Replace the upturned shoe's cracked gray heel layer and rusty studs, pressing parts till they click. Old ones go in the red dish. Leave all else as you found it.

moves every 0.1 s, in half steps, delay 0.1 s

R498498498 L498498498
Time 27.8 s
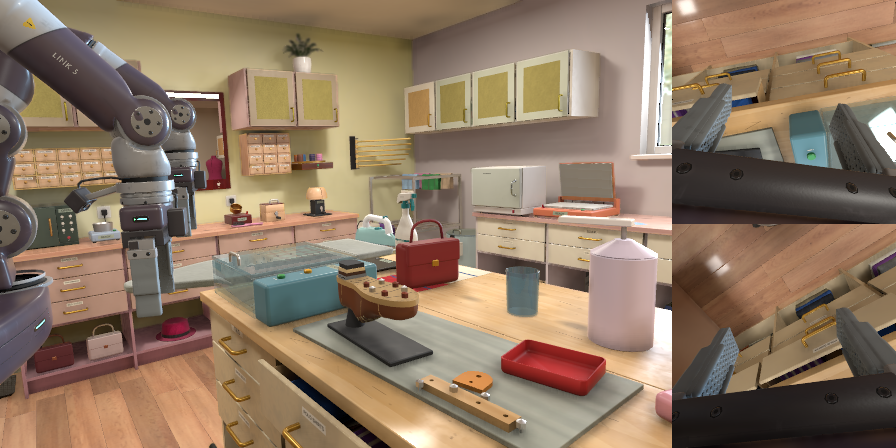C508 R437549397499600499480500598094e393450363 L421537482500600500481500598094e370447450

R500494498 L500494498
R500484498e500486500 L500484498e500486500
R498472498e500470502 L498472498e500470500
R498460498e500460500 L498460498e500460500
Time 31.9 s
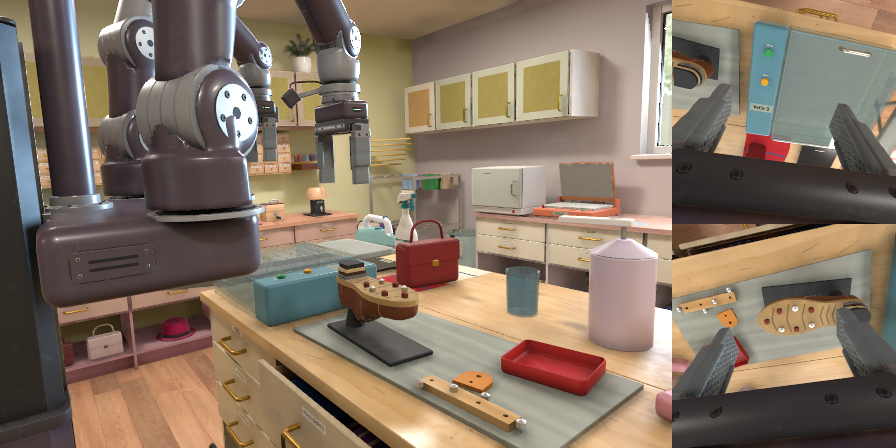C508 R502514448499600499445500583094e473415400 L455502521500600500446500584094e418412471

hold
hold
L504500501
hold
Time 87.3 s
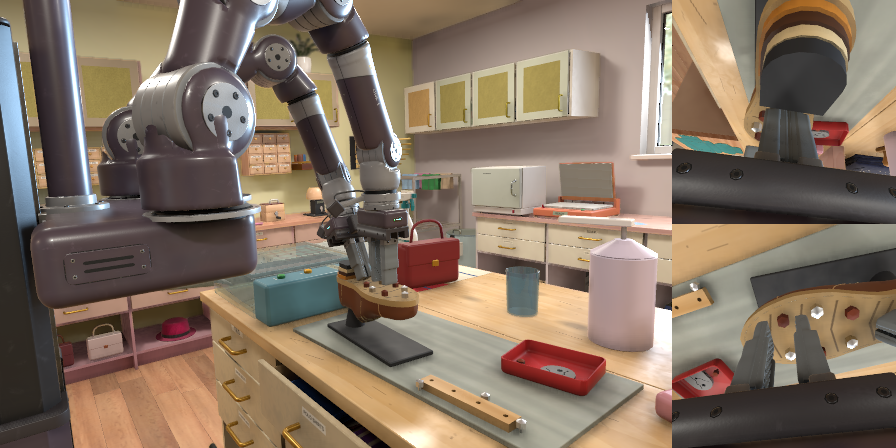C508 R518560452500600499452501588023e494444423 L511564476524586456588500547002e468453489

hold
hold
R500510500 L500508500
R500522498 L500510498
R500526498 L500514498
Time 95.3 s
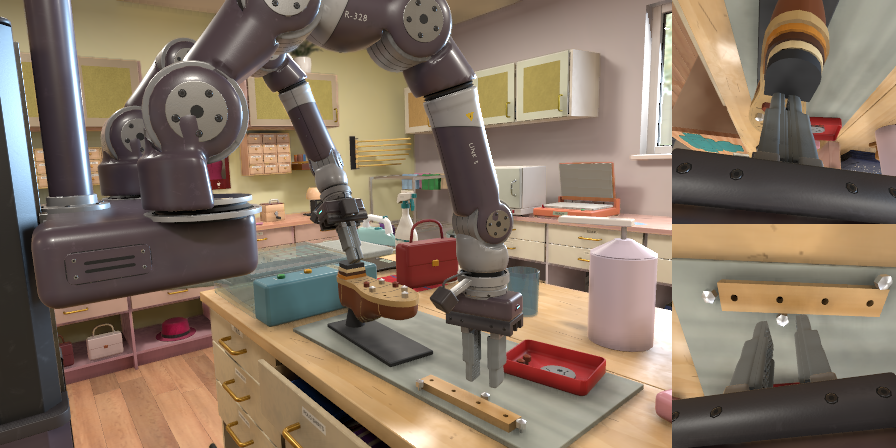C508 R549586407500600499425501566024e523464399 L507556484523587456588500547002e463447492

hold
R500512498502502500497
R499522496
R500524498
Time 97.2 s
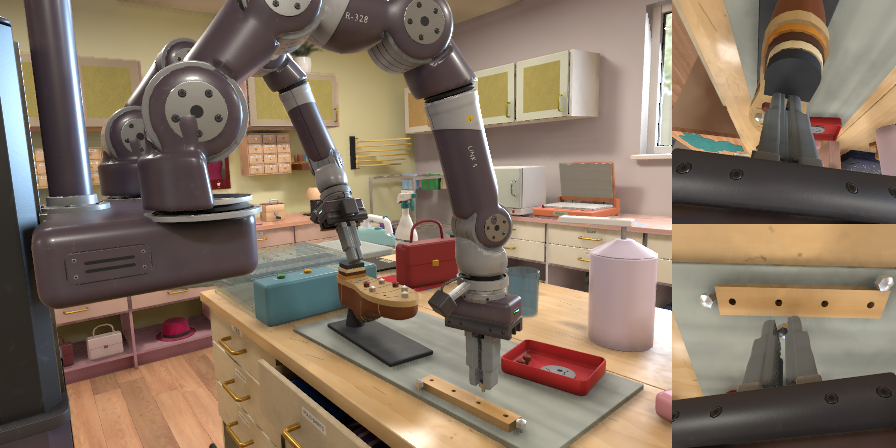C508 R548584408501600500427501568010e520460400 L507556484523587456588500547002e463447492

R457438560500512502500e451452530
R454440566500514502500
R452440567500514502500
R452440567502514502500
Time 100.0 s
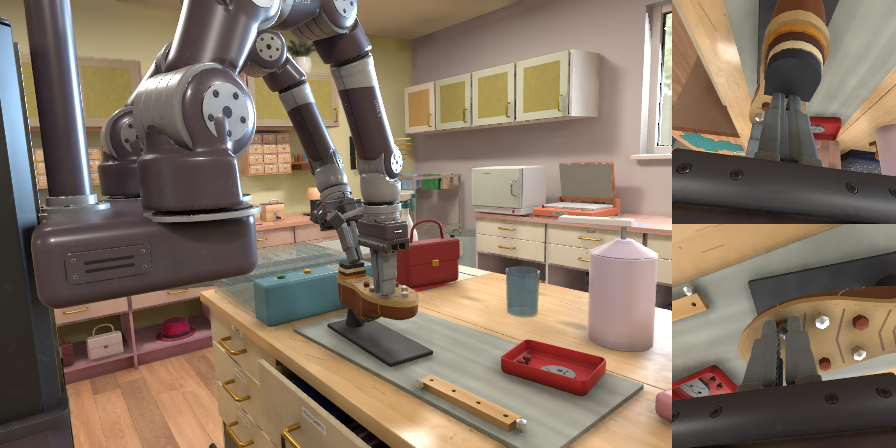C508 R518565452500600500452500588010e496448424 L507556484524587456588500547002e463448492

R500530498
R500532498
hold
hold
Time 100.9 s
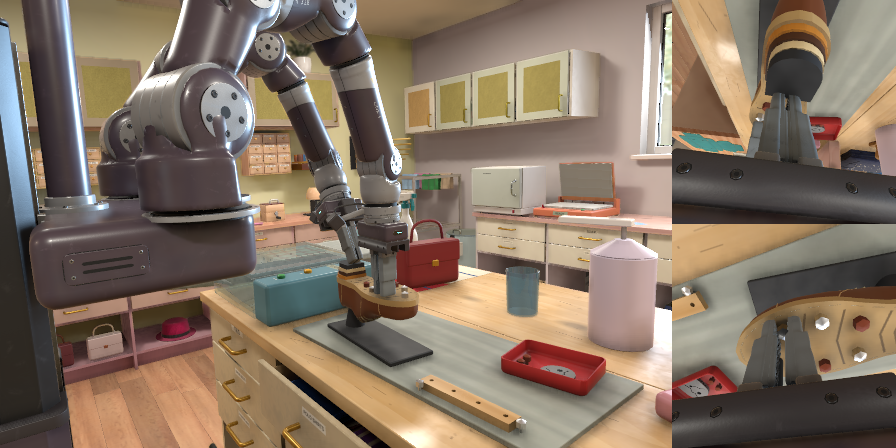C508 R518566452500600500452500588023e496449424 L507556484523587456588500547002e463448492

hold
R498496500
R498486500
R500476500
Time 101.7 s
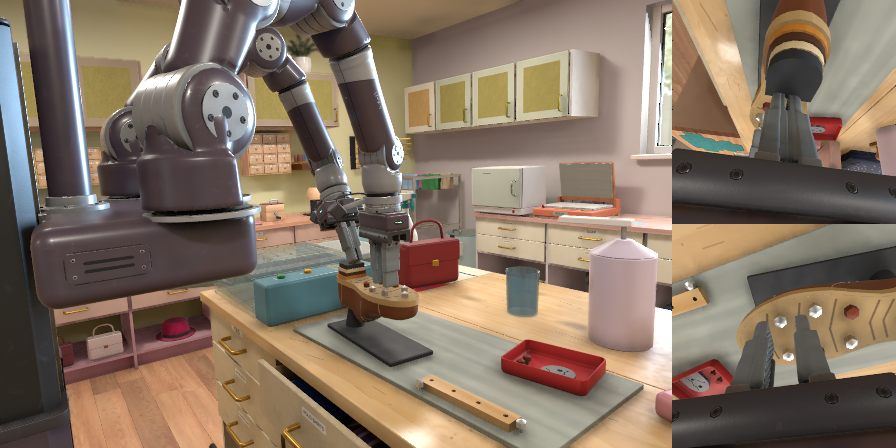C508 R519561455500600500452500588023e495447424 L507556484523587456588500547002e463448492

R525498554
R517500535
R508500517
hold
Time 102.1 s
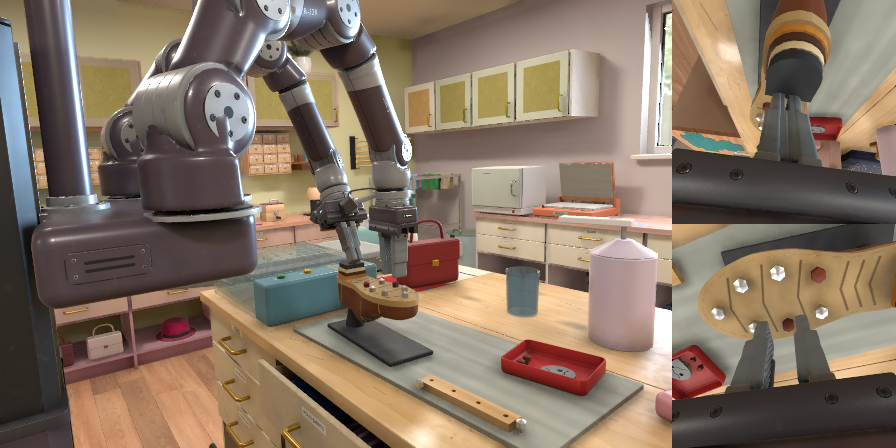C508 R524561465499600499452500588023e497451429 L507556484523587456588500547002e463447492

hold
hold
R500510498 L502506500
R500522500500498498500 L500510500
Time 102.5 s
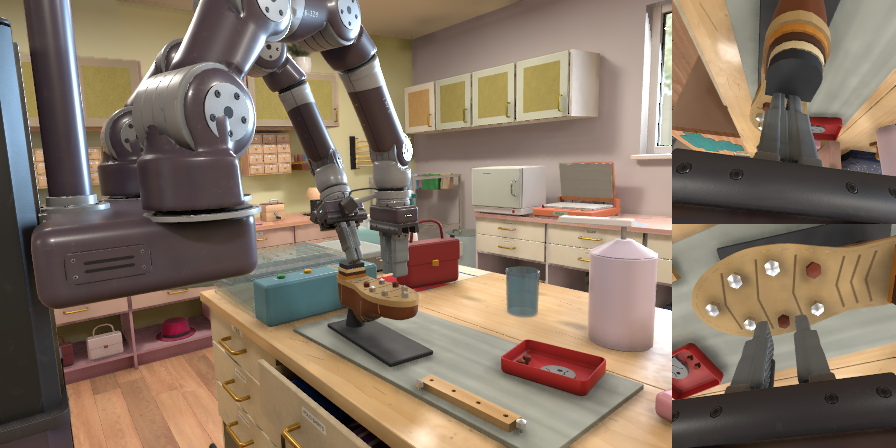C508 R524561466500600500452500588023e497451429 L507556484523587456588500547002e463448492

R500526500 L500512498
R500524500500500500500 L500516498
R500514500 L500518498
L498520498
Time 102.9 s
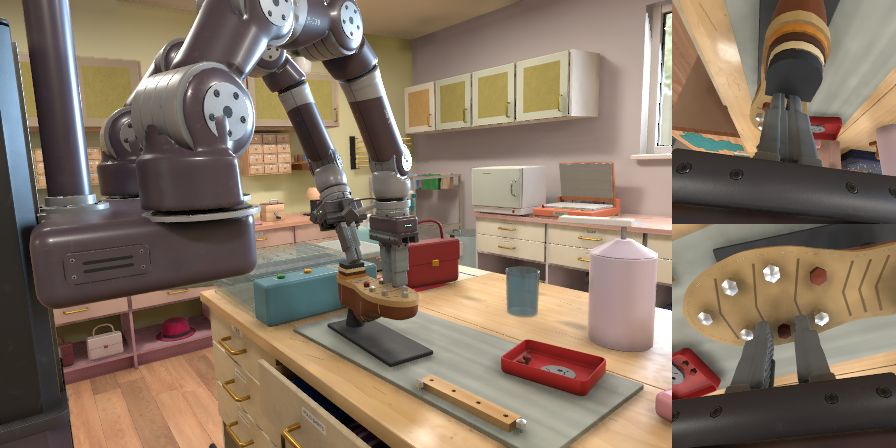C508 R524566465500600499452501588023e498455431 L507556484524586456588500547002e463448492

hold
R502500500500500500477
hold
hold
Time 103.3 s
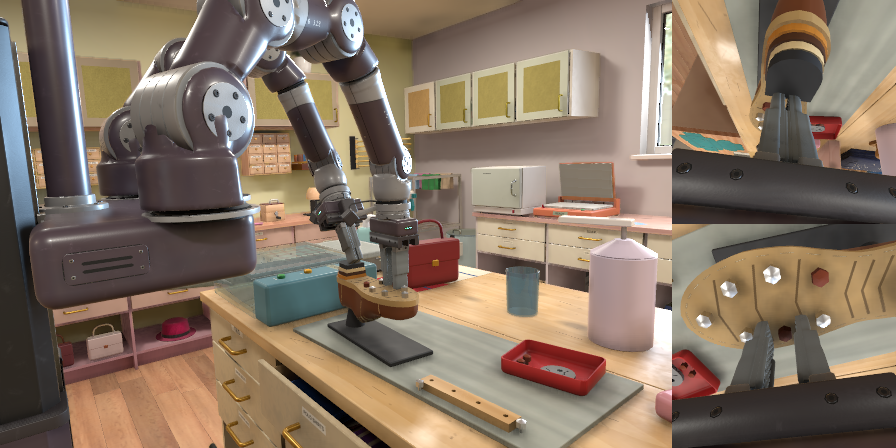C508 R524566465500600500452500588010e498455430 L507556484524586456588500547002e463448492

hold
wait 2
R502488500
R502478500
R502466500
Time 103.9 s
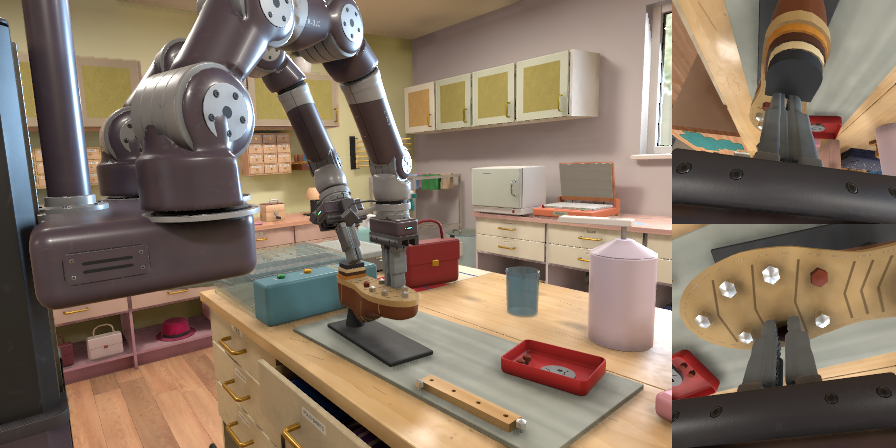C508 R524566466500600500452500587010e498453430 L507556484524586455588500547002e463448492

R500470500
R498486500
R500496502
hold
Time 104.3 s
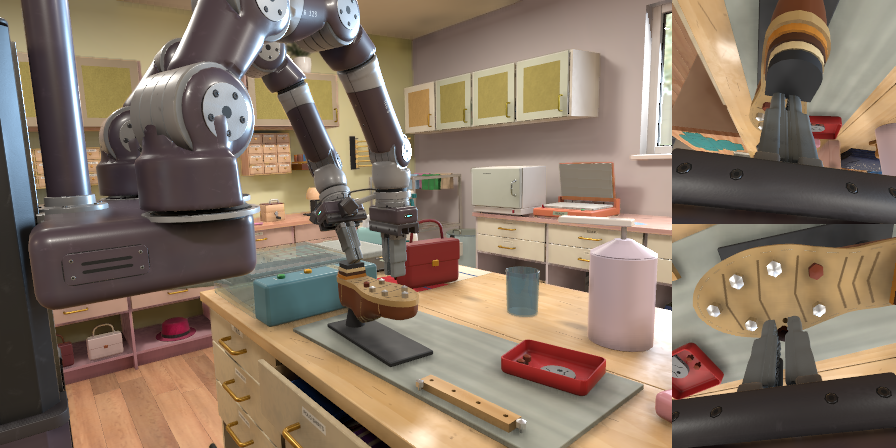C508 R524561465500600500452500588010e497451429 L507556484524586456588499547002e463448492

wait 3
R500500502
R501500504
hold
hold
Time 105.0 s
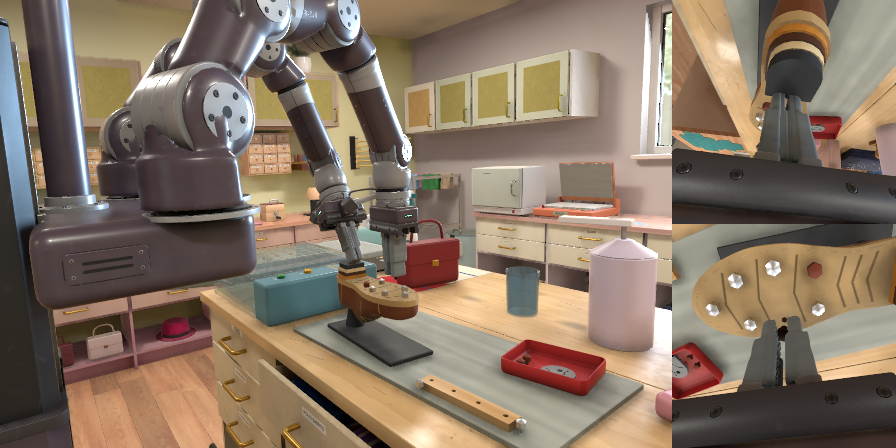C508 R524561466500600500452500588010e497451429 L507556484524586456588500547002e463448492

hold
R515492495500498500500
R532488485500494500500
R560494474500492500500
R586504462500488500500
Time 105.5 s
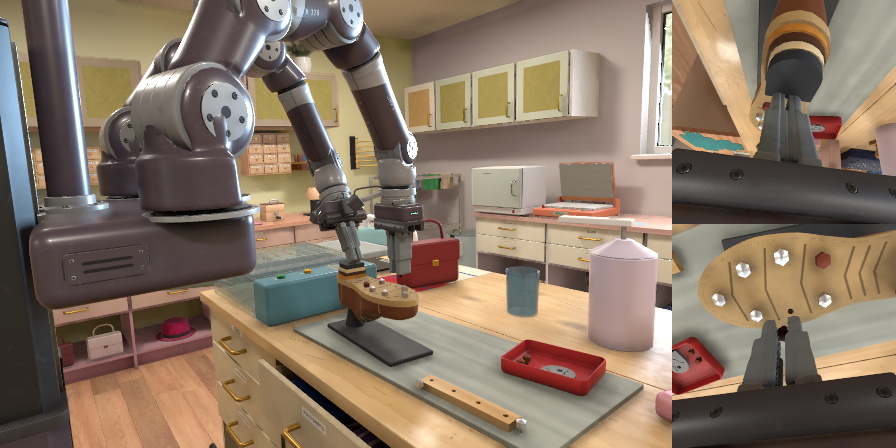C508 R529559463500600500449500586010e501451426 L507556484524586456588499547002e463448492

R596520458500486498500
R593536457498488498500
R592546459500488498500
R590552459500486498500
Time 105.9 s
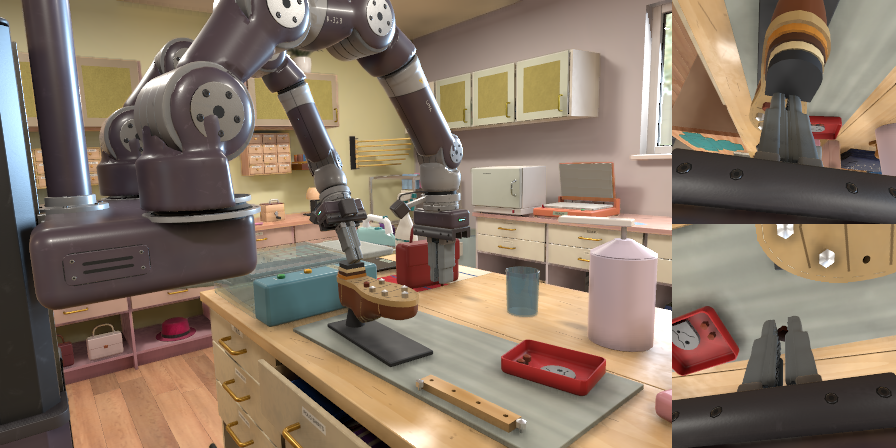C508 R550565454499600500441500581010e514460422 L507556484524586456588500547002e463448492

R592554459500486498500
R590554459500488498500
R586552460499488496500
R580552463499488496500
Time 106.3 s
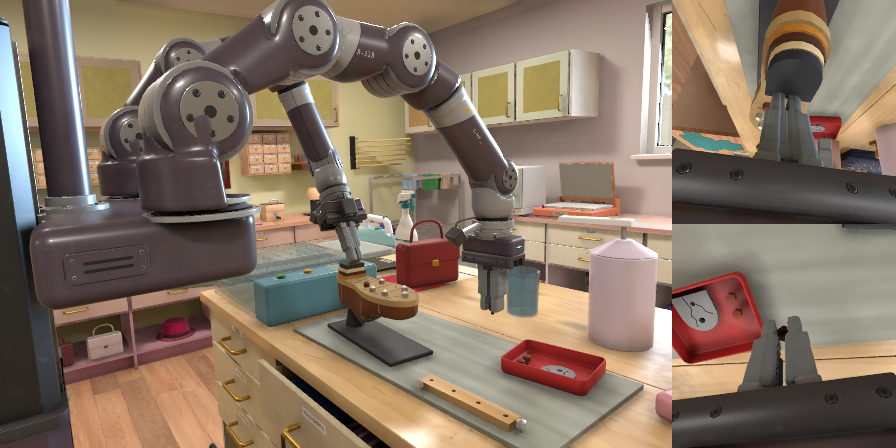C508 R570577445499600500433499574010e526477417 L507556484524586456588500547002e463448492

R556554474500492498500
R530554488
R512548498
R502540502
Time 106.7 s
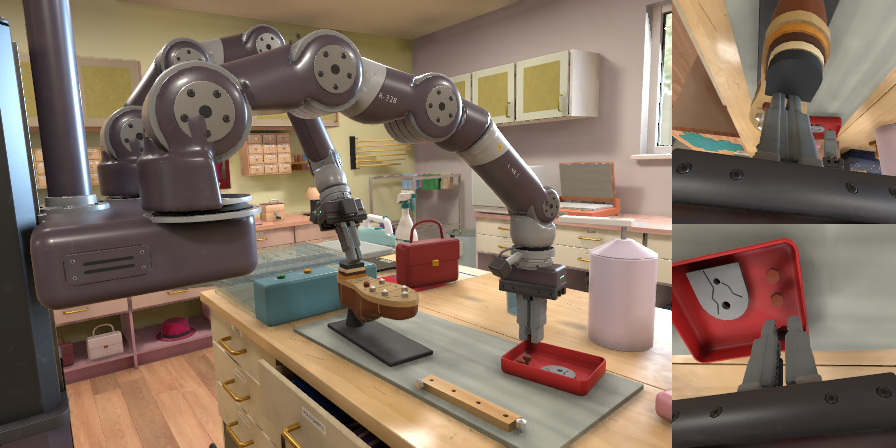C508 R580588440499600500430500571010e530492414 L507556484524586456588500547002e463448492

R498522502
R498506502
hold
hold
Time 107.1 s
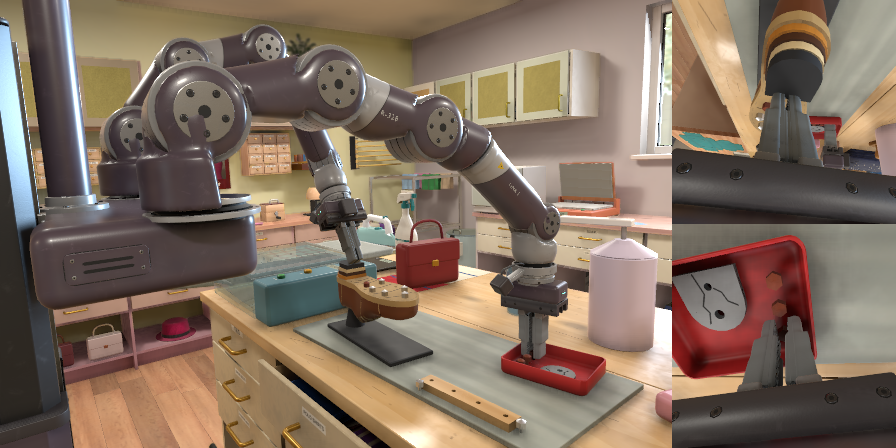C508 R580592440500600500430500571010e530495414 L507556484524586456588500547002e463448492

R500500502500500500510
R500500502500500500506
hold
hold
R498484500 L498514498
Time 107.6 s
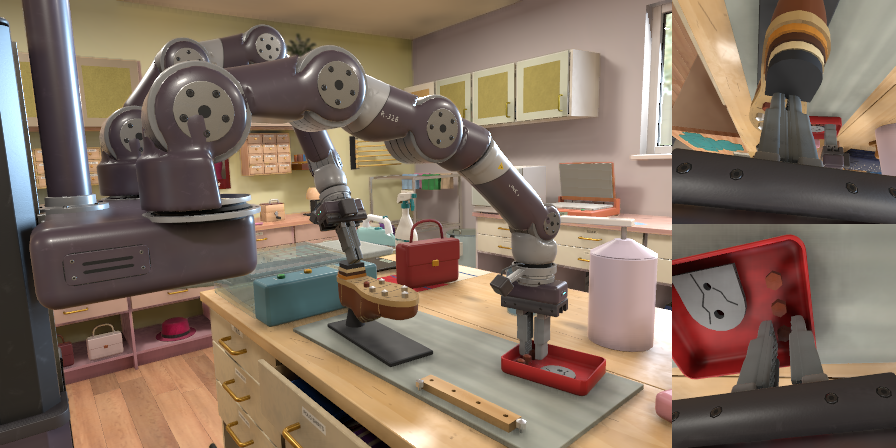C508 R580593440500600500430500571016e530495414 L507556484524586456588500547002e463448492

R498460500 L498502498
R480454494500504500508 L496494503
R443468481500514500500 L494488511
R416484468500524500500 L492494512
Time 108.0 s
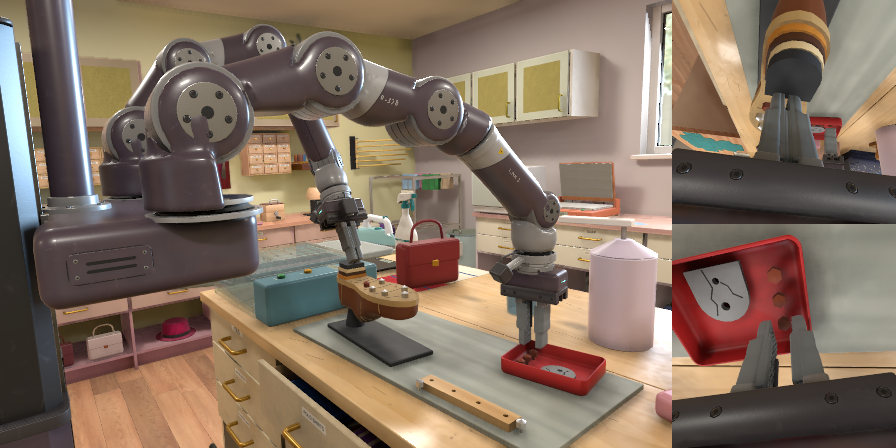C508 R578586439500600500432500573024e528481414 L507556485523587456588500547002e462447492

R405494462500526500500 L493506506
R405502462500526502500 L496512501
R405506464500528502500
R405506466500528502500
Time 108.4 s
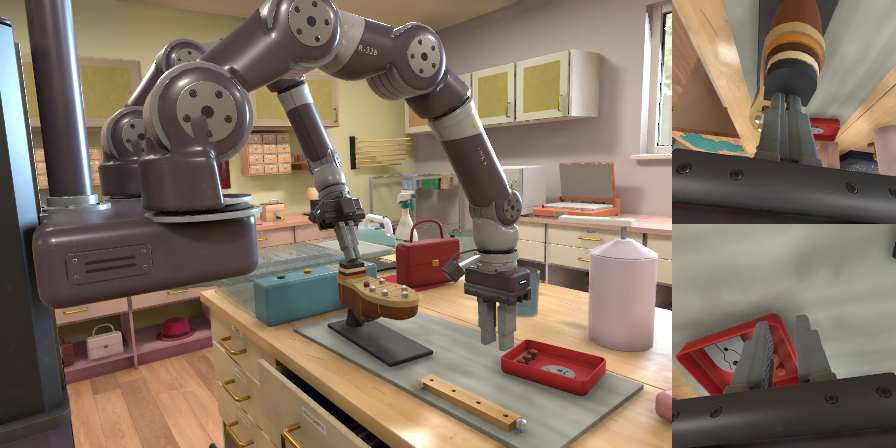C508 R557585431501600500447500585024e521468412 L506556486524587456588500547002e462447493

R405506464498528502500
R407506466498526502500
R412506467500524502500
R427504472500522502500
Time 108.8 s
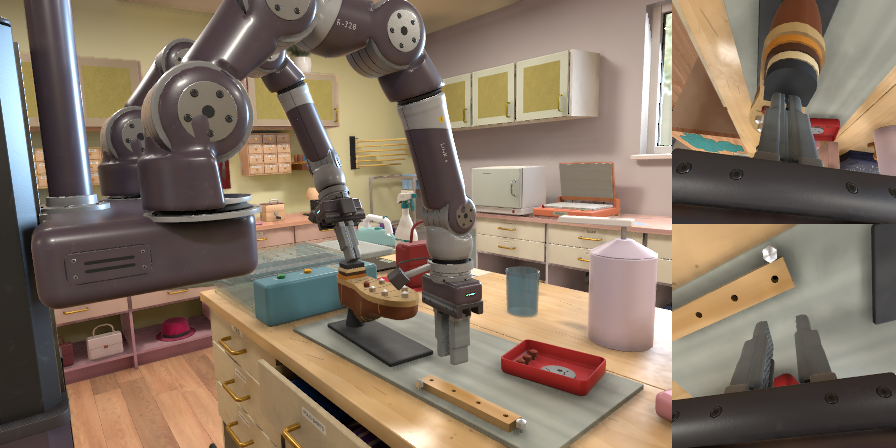C508 R537586423500600500466500594024e515462411 L506556486523587456588500547002e462448493

R449502480500516500500
R471500490500508500500
R489500496
hold
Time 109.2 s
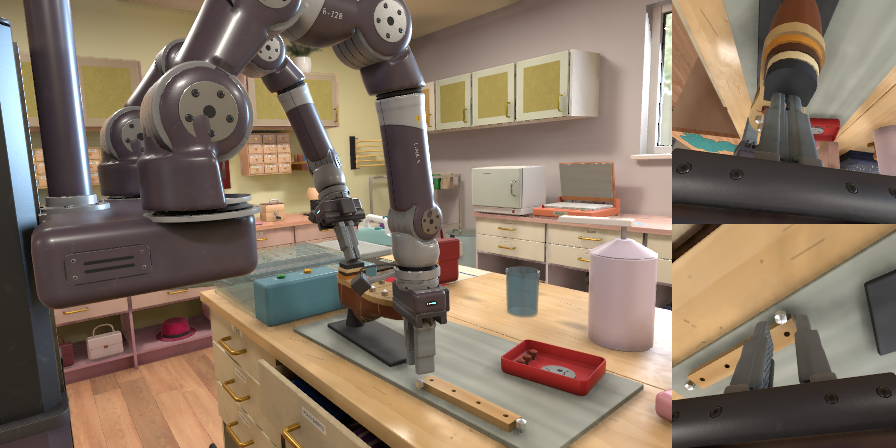C508 R527586419501600500476500597024e512461411 L506556486523587456588500547002e462448493

hold
hold
R500510498500500500497
R499522496
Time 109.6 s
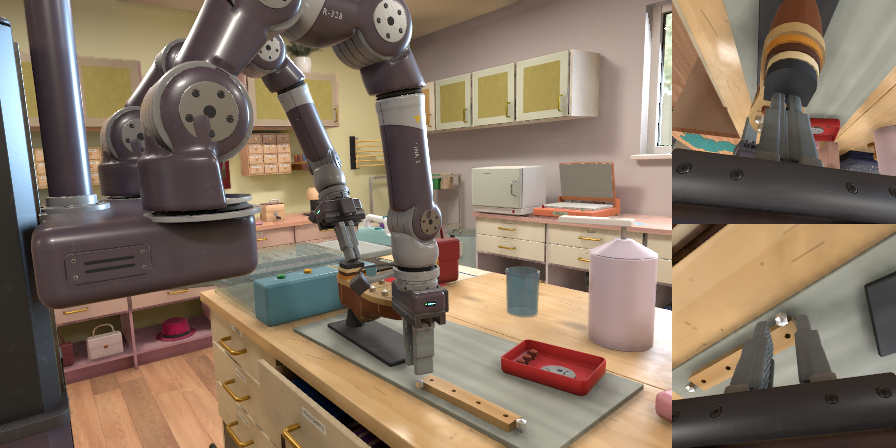C508 R527587419500600500476500597024e513462411 L506556486523587456588500547002e462448493

R500526498500502500500
R500522498
R498512498
hold
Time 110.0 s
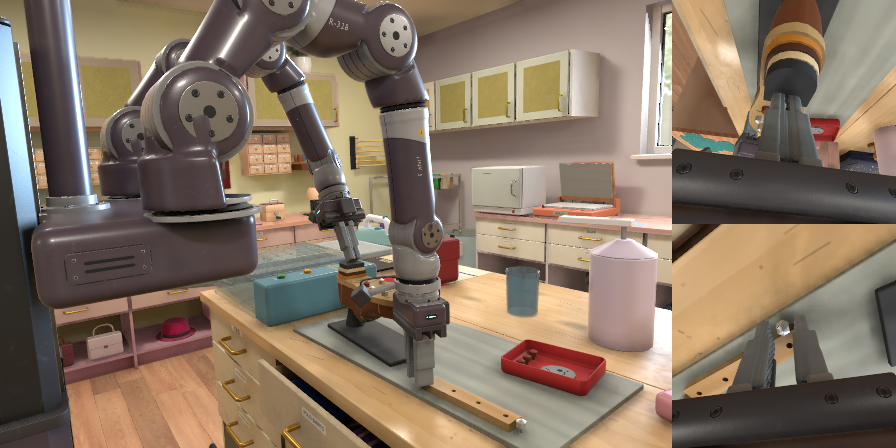C508 R527592419500600500477500597021e514466411 L506556486523587456588500547002e462448493

hold
R500498500500500500479
hold
hold
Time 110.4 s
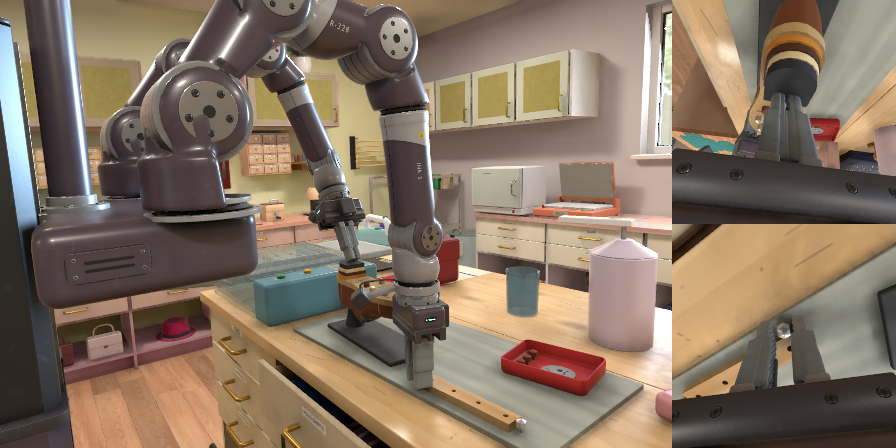C508 R527592419500600500477500597010e514466411 L506556486523587456588500547002e462448493

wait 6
R498498498
hold
hold
hold
R500484500
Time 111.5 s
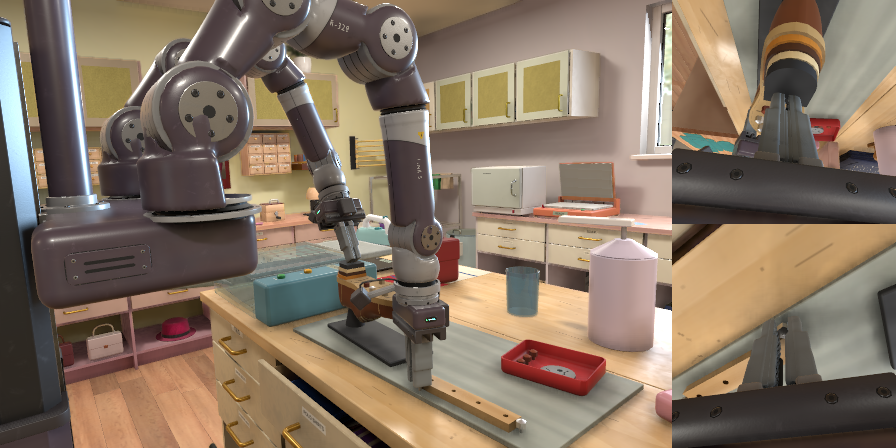C508 R527592419500600500477500597010e514466411 L506556486523587456588500547002e462448493

R498466502
R498448509500498500500
R497434517500496500500
R496424531498494500500
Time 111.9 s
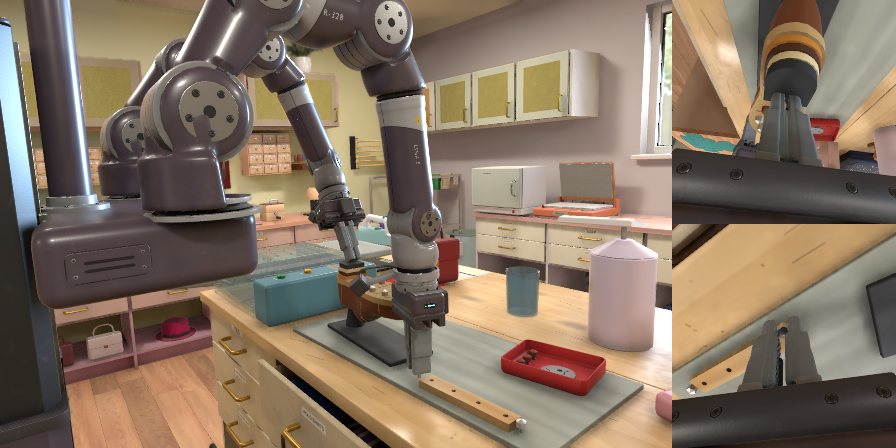C508 R527583420501600500476500597010e510456410 L506556486523587456588500547002e462448493

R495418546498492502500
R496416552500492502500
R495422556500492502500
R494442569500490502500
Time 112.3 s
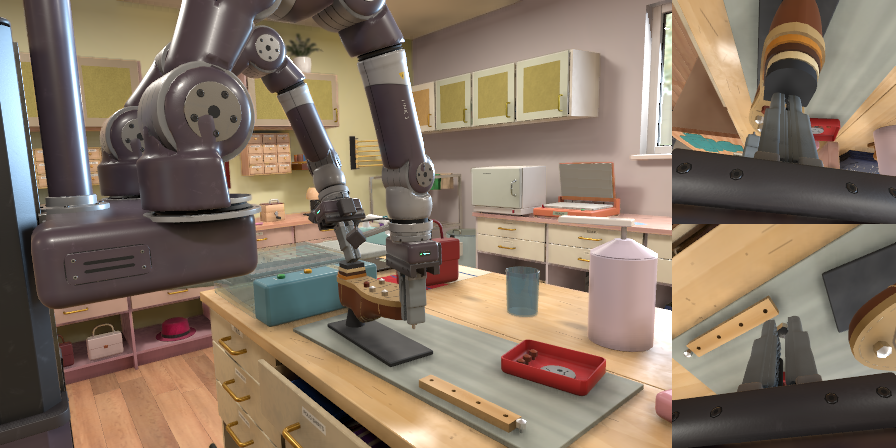C508 R527565430501600500470500595010e502444412 L506556486523587456588500547002e462448493

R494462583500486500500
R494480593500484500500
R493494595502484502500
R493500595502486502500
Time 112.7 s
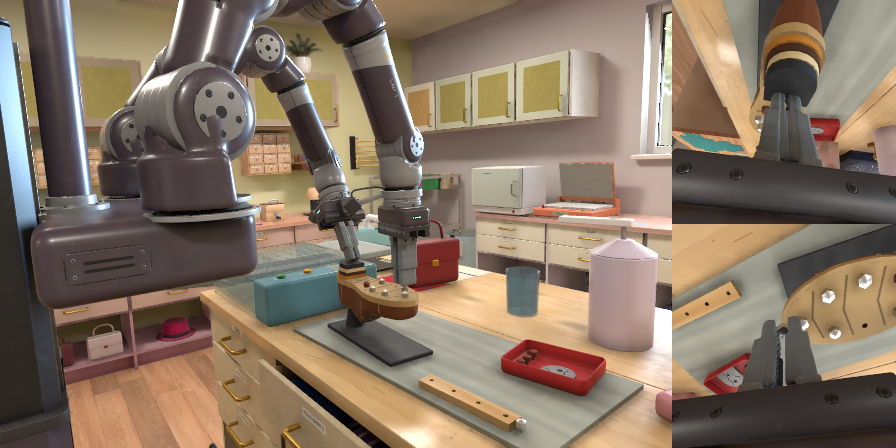C508 R526558448500600499460501592010e498444421 L506556486523587456588500547002e462448493

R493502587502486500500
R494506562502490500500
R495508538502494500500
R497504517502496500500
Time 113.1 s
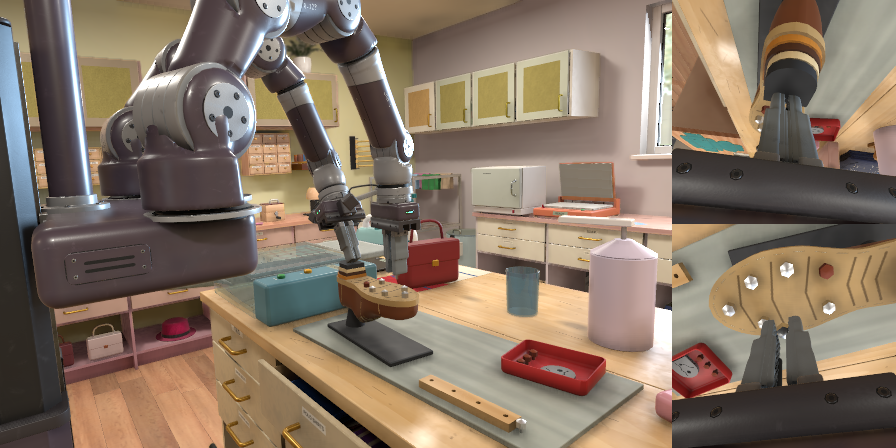C508 R525559464500600499453501588010e497449428 L506556486523587456588500547002e462448493

hold
R500500500
hold
R500502498
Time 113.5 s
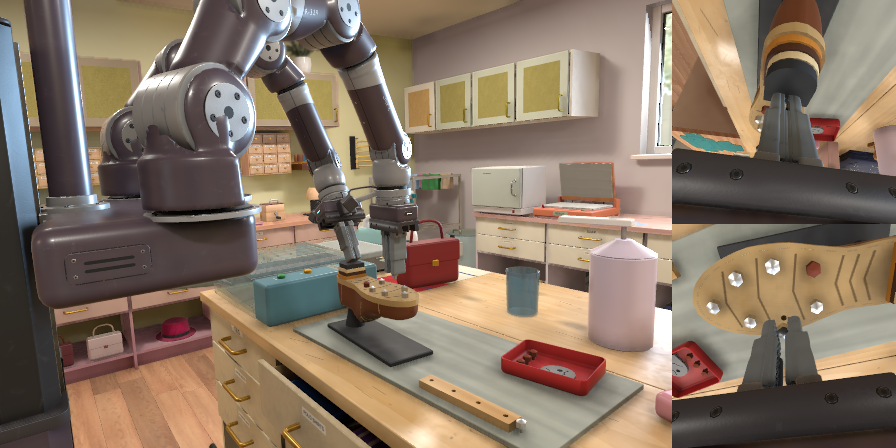C508 R525560466500600500451500587010e497450429 L506556486523587456588500547002e462448493

R500510500
R500520500
R498520500
R498516500
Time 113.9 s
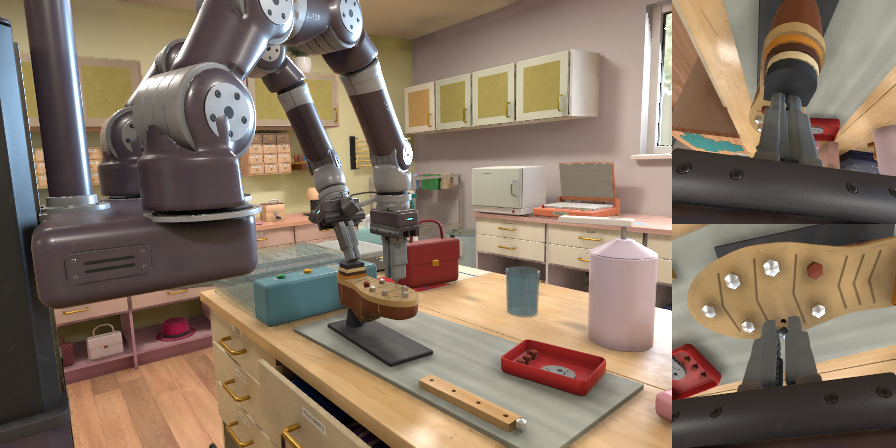C508 R525563466500600500452500587010e498452430 L506556486523587456588500547002e462448493

R500508500
hold
hold
R500508500
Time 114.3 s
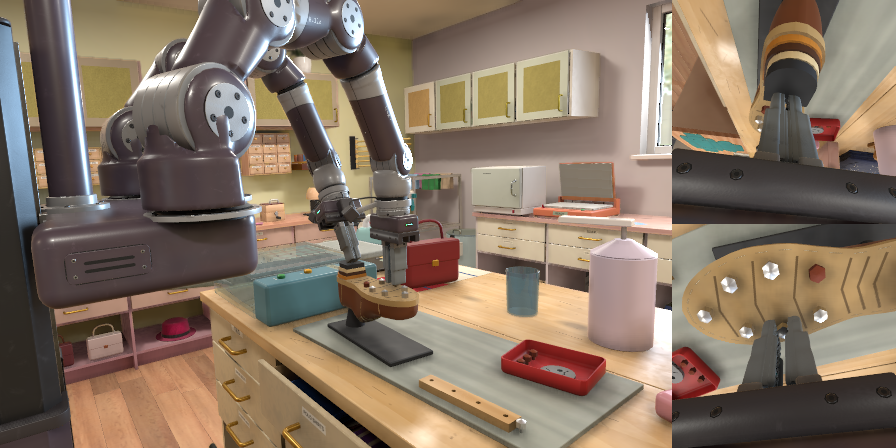C508 R525565466500600500452500587010e498453430 L506556486523587456588500547002e462448493

R500518500
R500522500
R500530500
hold
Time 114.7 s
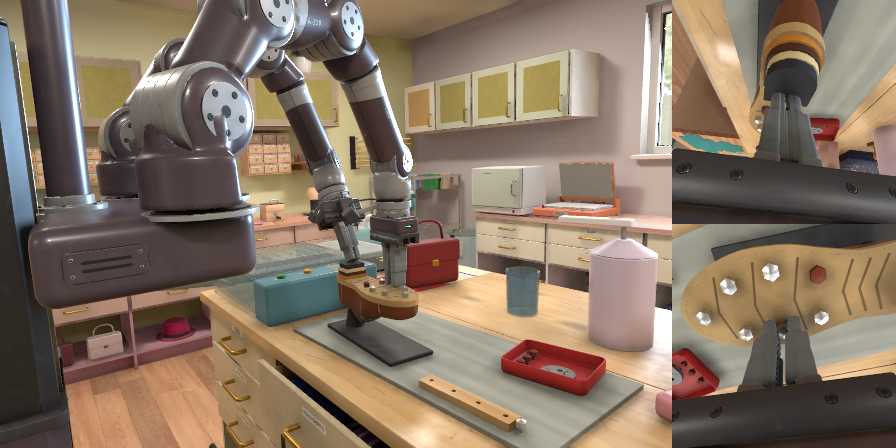C508 R524565466500600500452500588010e499454431 L506556486524587456588499547002e462448493

hold
R500530500
hold
R500528500
R500516500
R500506500498500502513
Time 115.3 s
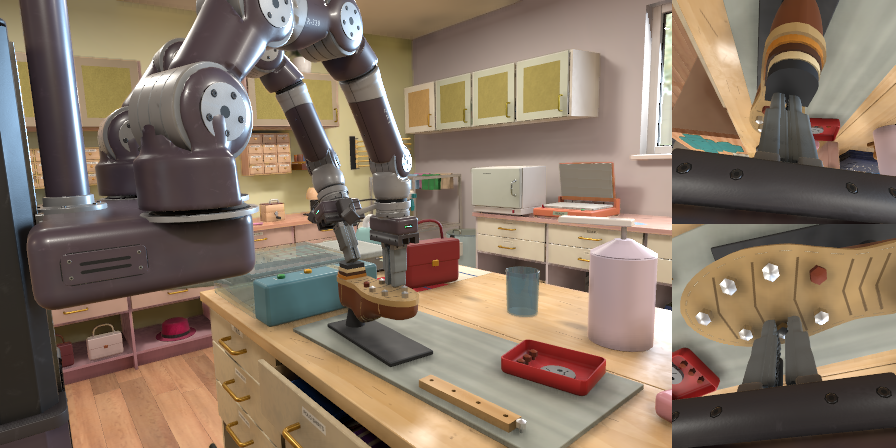C508 R525566466501600500452500587010e499454431 L506556486524587456588500547002e462448493

R500502500
R500502500500500500500
hold
R498496498
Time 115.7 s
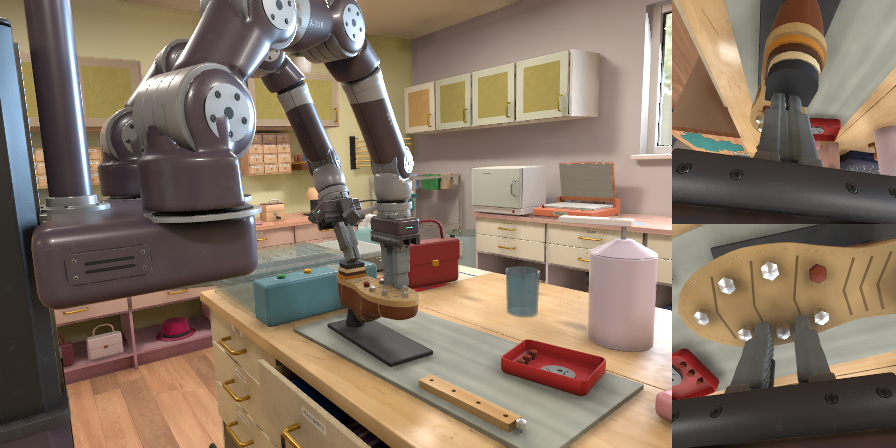C508 R525566466500600499452500587023e499454431 L506556486523586456588500547002e462448493

R498488498
R498478498
R492474500
R482476504
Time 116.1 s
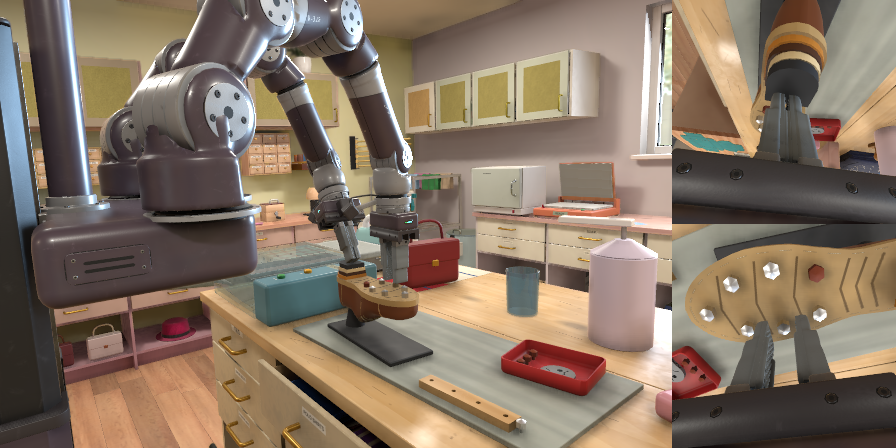C508 R524562466500600500452500587023e497451430 L506556486523587456588500547002e462448493

R456488507
R436496509
R442498508
R460498506
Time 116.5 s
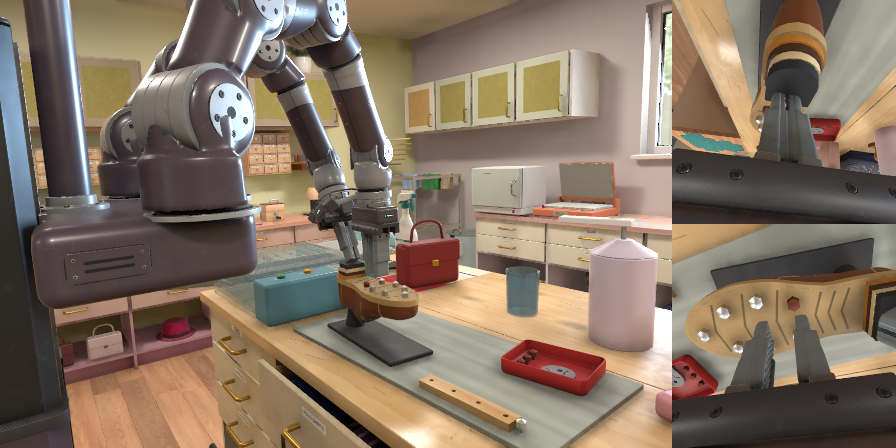C508 R513560468500600499452501588023e491448431 L506556486523586456588500547002e462448493

R482500502
hold
R500500498
hold
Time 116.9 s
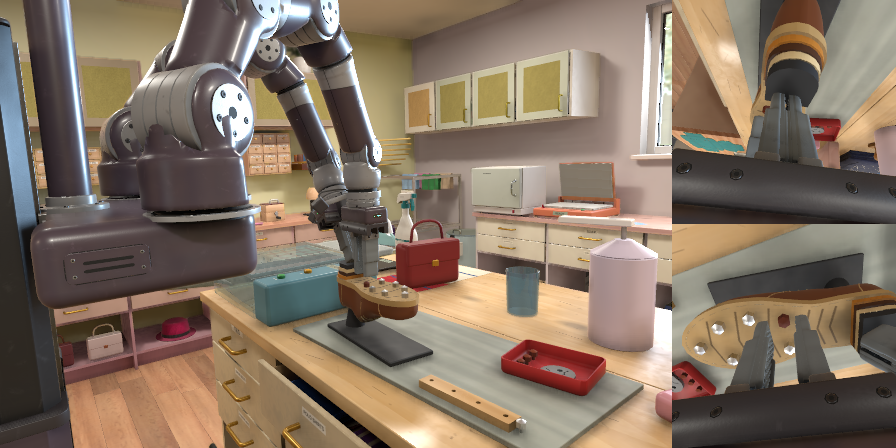C508 R511560468500600499452501587023e490448431 L506556486523587456588500547002e462448493

R498500500
R500510500 L502508500
R500522498 L500510500
R500526498 L500514498
R500524500 L500516498
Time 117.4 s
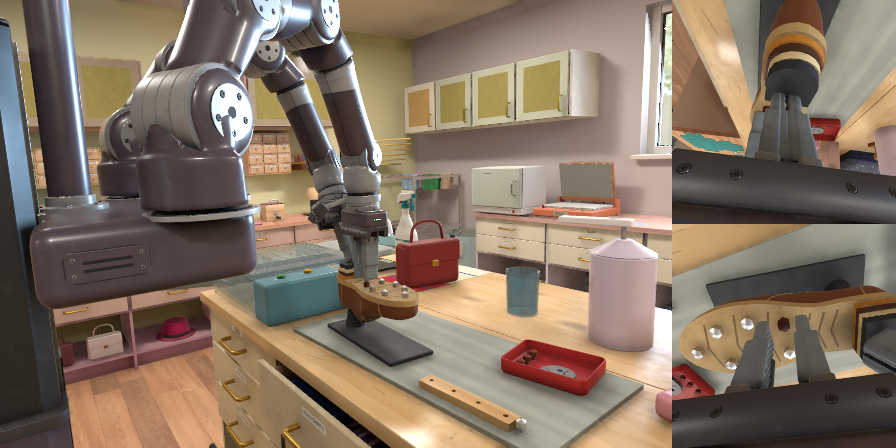C508 R510564468500600499452501587023e491451432 L506556486524586456588500547002e462448493

R500514500 L500518498
L500522498
hold
R502500502500500500477
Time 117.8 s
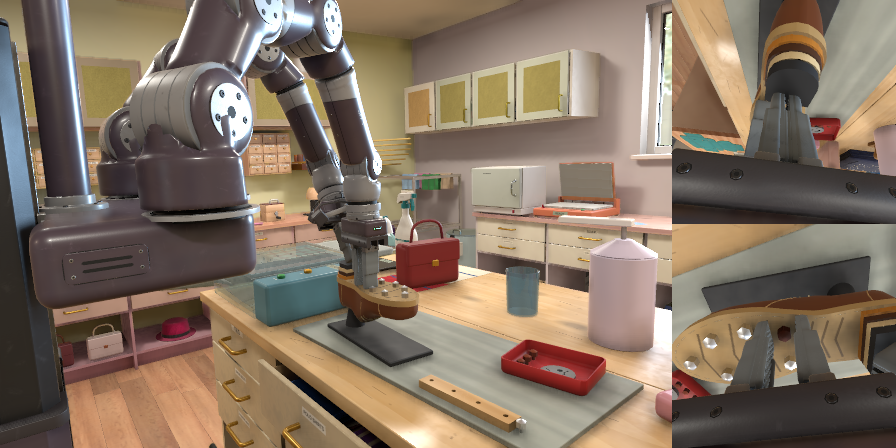C508 R510566468500600500452500587023e491452433 L506556486524586456588499547002e462448493

R502500502
hold
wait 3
R502488502
R502478502
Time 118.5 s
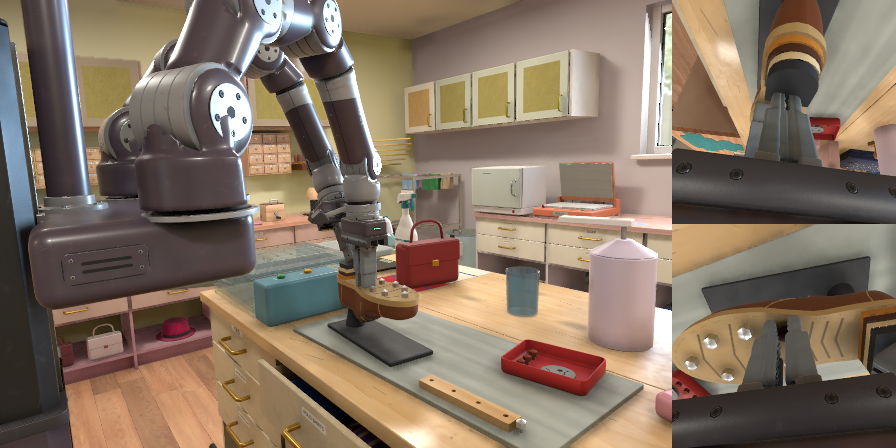C508 R510566468500600500452500587010e491452433 L506556486524586456588500547002e462448493

R502466502
R502458500
R500482498
hold
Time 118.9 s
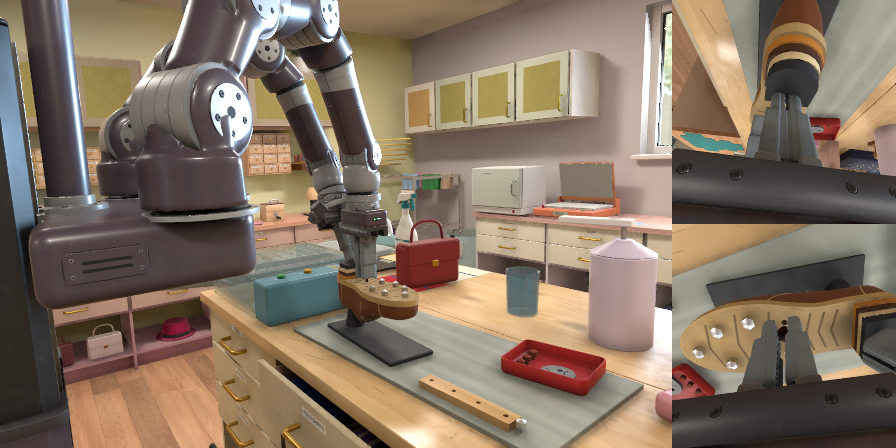C508 R510561467500600500452500588010e490448431 L506556486524586456588499547002e462448493

R503500504
hold
hold
hold
R503500504
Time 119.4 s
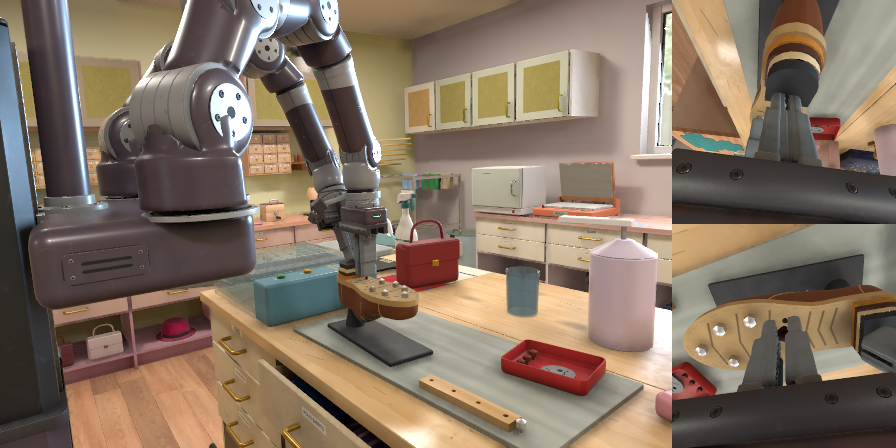C508 R510561468500600500452500587010e490448431 L506556486524586456588500547002e462448493

R503502504
hold
R502500502
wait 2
R513494495
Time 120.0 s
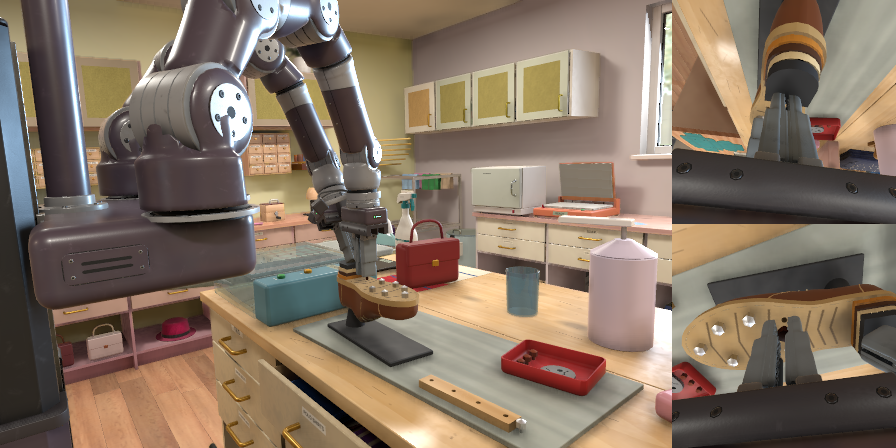C508 R511561468500600500452500587010e490448431 L506556486524586456588500547002e462448493

R530488488500498500500
R558490476500494500500
R583498465500490500500
R594504460500490500500
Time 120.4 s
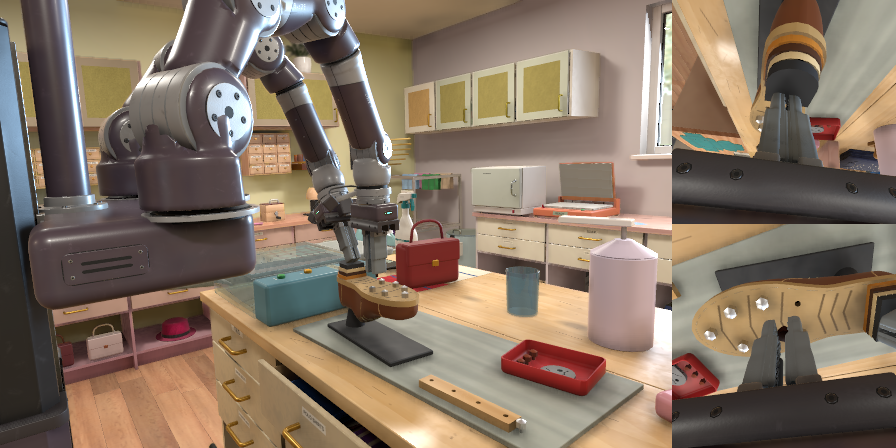C508 R520559464500600500449500586010e496448427 L506556486524586456588499547002e462448493

R598506458498490498500
R599510457498490498500
R598518458500490498500
R594530458500490498500
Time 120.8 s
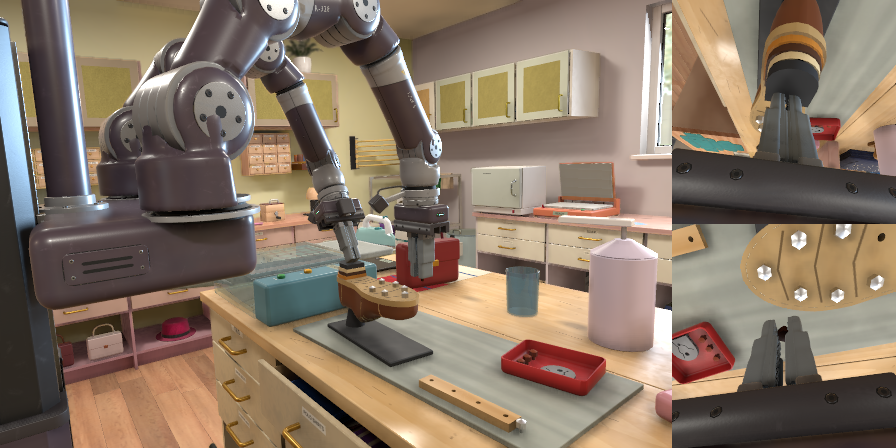C508 R541561454499600500442499582010e509453422 L506556486524586456588500547002e462448493

R590542461500490498500
R590548461500490498500
R588548462499490496500
R588548462499490496500
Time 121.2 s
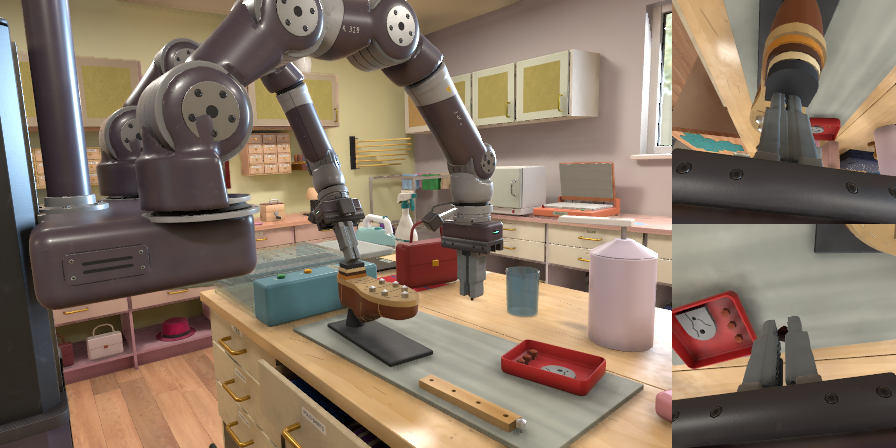C508 R561570446499600500436499577010e521466417 L506556486524586456588500547002e462448493

R588548462500490498500
R585548464500492498500
R577550468500492498500
R552552477
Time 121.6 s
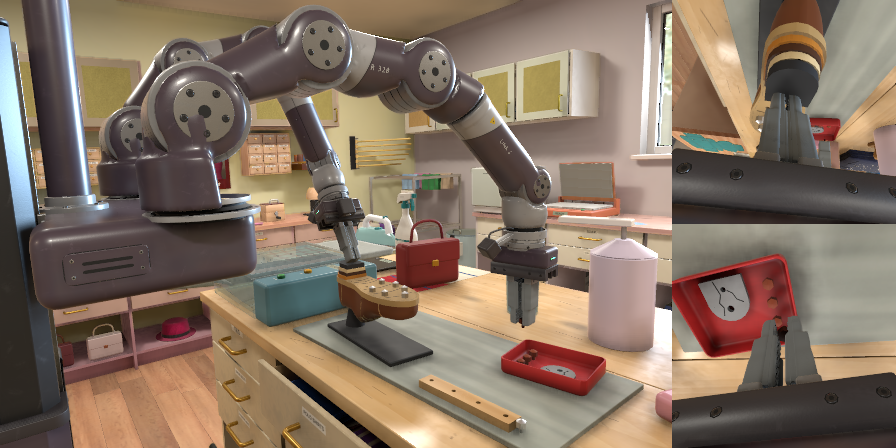C508 R580580437499600500431499572010e531484412 L506556486524586456588500547002e462448493

R526554489500498498500
R510548498
R501538504
R499520504
